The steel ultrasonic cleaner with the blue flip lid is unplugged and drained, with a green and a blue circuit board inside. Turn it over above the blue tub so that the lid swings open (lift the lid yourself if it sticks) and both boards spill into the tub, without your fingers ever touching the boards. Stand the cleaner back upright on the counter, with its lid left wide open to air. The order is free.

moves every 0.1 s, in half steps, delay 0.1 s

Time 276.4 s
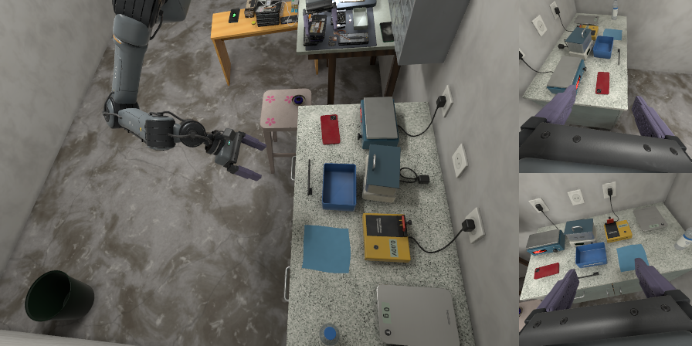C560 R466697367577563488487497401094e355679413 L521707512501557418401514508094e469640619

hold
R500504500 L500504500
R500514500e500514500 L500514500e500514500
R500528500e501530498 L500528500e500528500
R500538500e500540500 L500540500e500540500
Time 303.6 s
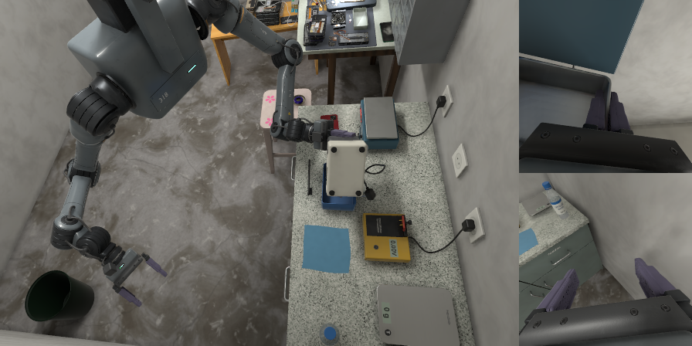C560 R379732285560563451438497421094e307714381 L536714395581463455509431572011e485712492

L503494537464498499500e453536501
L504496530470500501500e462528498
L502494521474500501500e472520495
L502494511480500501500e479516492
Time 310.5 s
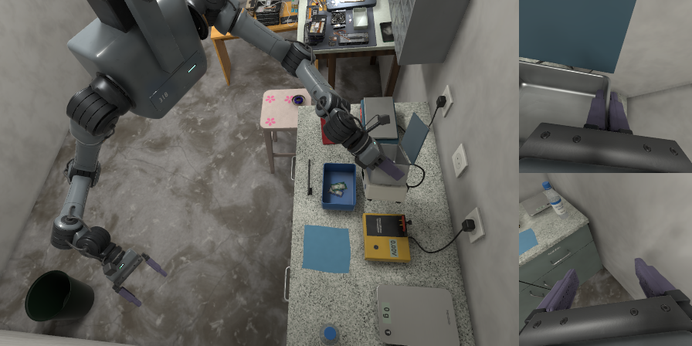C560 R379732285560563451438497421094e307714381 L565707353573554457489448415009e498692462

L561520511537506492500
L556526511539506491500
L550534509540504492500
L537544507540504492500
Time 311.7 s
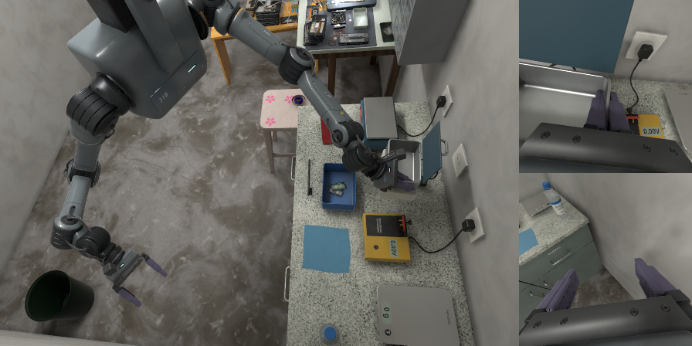C560 R379732285560563451438497421094e307714381 L577741360578560482478500402010e496684448

L473554520515500496500e485528504
L474548519512500496500
L476542517511498498500
L482530514
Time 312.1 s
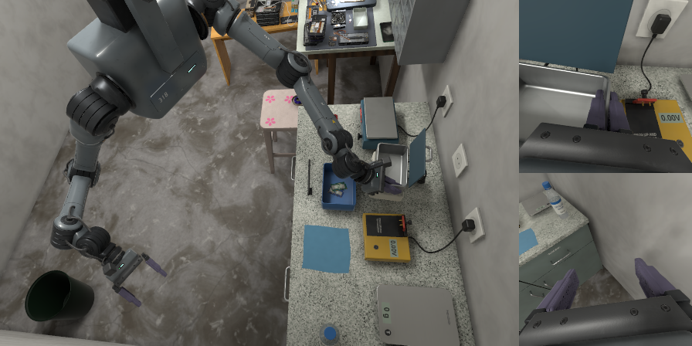C560 R379732286560563451438497421094e307714381 L570755365579560486478506403010e493691450

L487522511508500499500
L489518509
L490514507504500498500
L495508504500500500500
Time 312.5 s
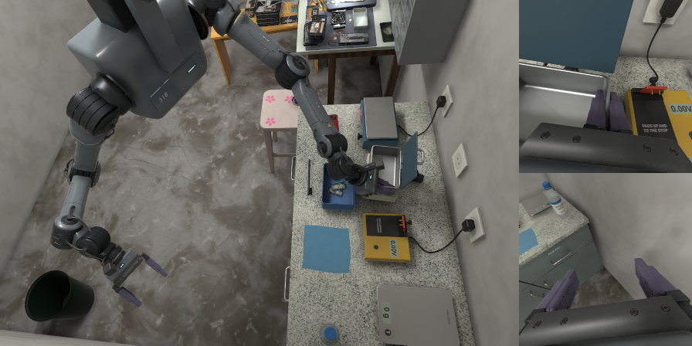C560 R379732285560563451438497421094e307714381 L567760366579560486478506403010e492694452

L499506502499500502500
L502502501500500500500
L500504500
L500504500503502500500
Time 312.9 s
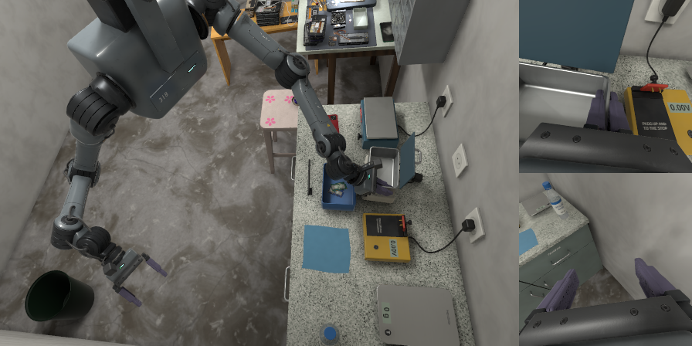C560 R379732286560563451438497421094e307714381 L567761367579560484479502402009e492695453

hold
hold
hold
L498494499506500499500
hold
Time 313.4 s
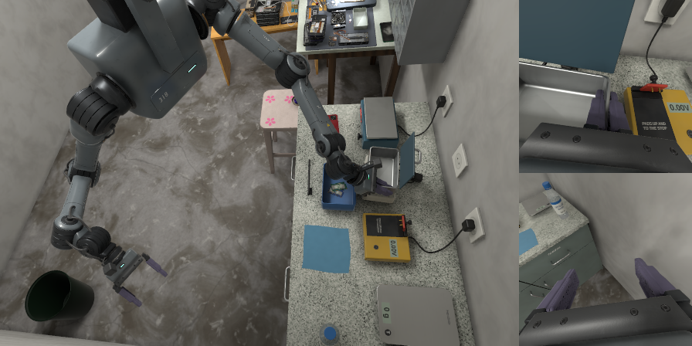C560 R379732285560563451438497421094e307714381 L567761367579560484479501402009e492695454

hold
hold
L503498500500500500523
hold
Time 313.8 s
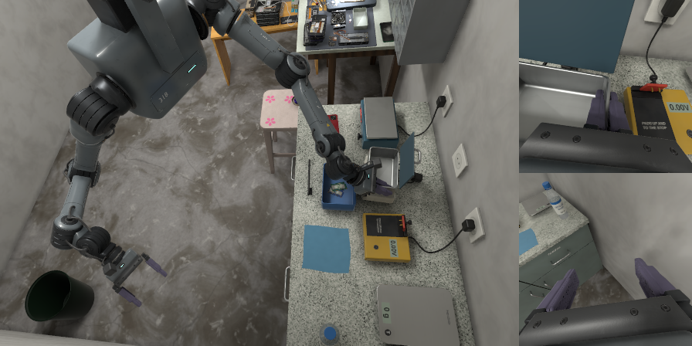C560 R379732285560563451438497421094e307714381 L567761367579559483479500402009e492695454

L503500500
hold
hold
hold
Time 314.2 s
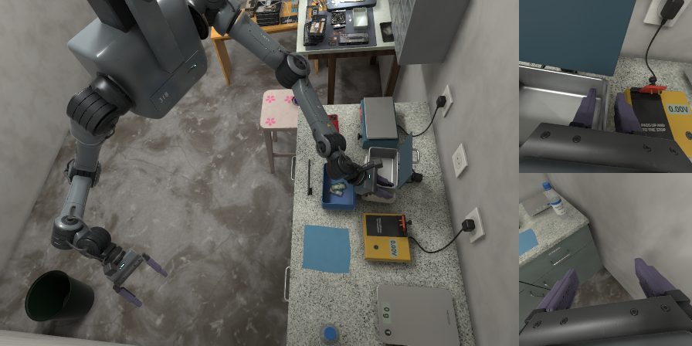C560 R379732285560563451438497421094e307714381 L567761367579559484479501402032e492695454

hold
L499498502499500502500
L496494502499502502500
L490480503499502502500
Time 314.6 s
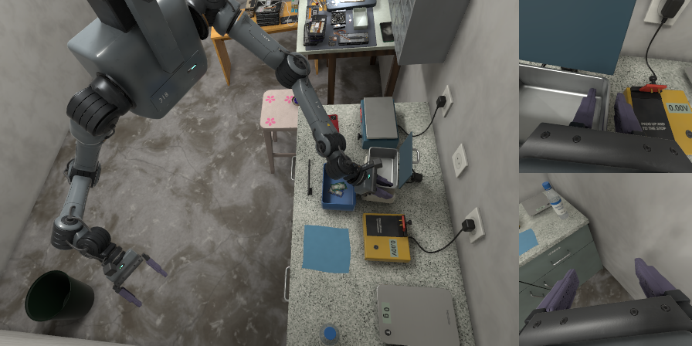C560 R379732285560563451438497421094e307714381 L567760367578560483478501402032e493695455

L484464506
L482452512499502502500
L483446520499506502500
L489448536500512503500
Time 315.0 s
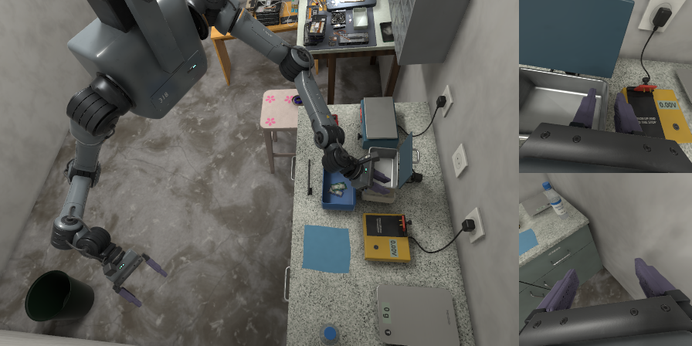C560 R379732285560563451438497421094e307714381 L563751369577561480476499403032e497695465

L496454554502518504500
L505460570504524505500
L509464580505530506500
L512466587505532506500
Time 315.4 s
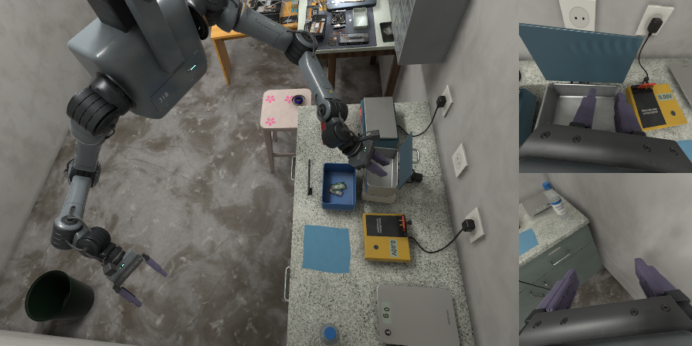C560 R379732285560563451438497421094e307714381 L563741383570564469459501409032e501694486

L511466589504532508500
L511466589504532508500
L511468589505532506500
L511468589507534507500
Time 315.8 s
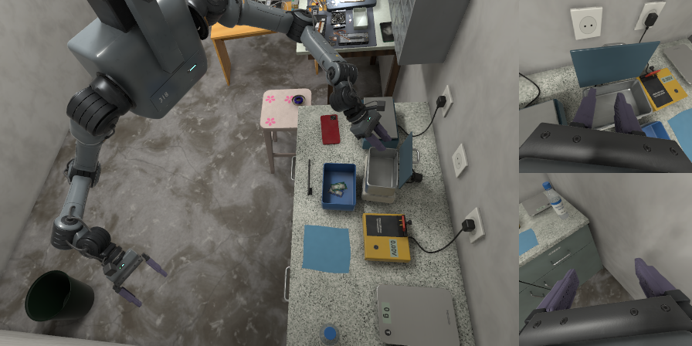C560 R379732285560563451438497421094e307714381 L565734400560567457441501419032e502690503

L510468590506534509500
L510466590504532508500
L508468589504532508500
L508470582504530508500
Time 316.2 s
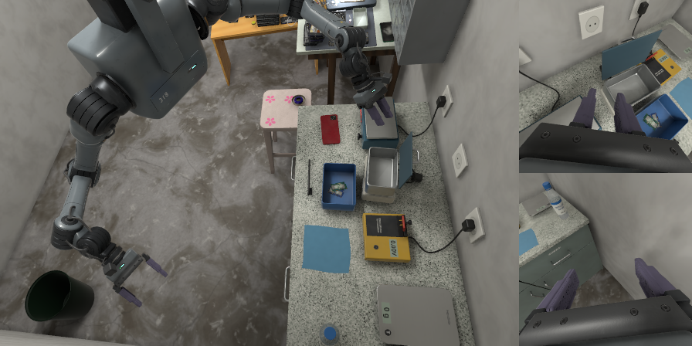C560 R379732285560563451438497421094e307714381 L567726422543572446421501439032e501676525

L508474572504526508500
L506480551504518505500
L504488532500512503500
L501494516
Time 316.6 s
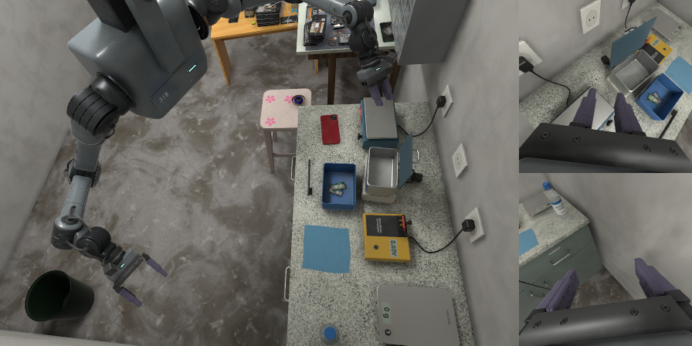C560 R379732285560563451438497421094e307714381 L568722433533575442413499450032e499670531

hold
hold
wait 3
L499502502
hold
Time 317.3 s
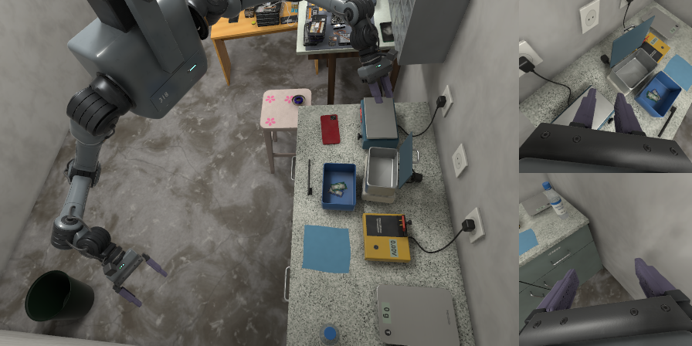C560 R379732285560563451438497421094e307714381 L568721434532575442413499451032e499669532

hold
hold
hold
hold
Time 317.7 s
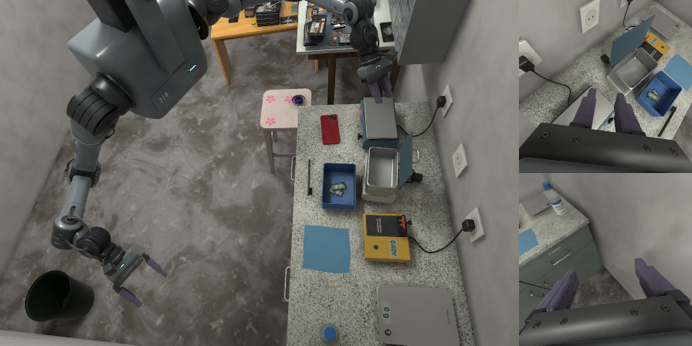C560 R379732285560563451438497421094e307714381 L568722434532575442413499451032e499669532

hold
hold
hold
hold
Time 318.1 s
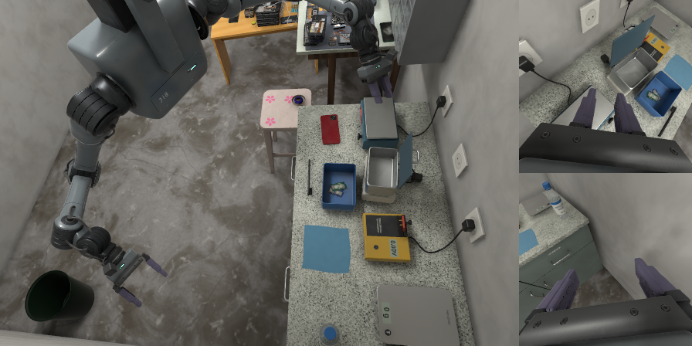C560 R379732285560563451438497421094e307714381 L568722434532575442413499451032e499669532

done
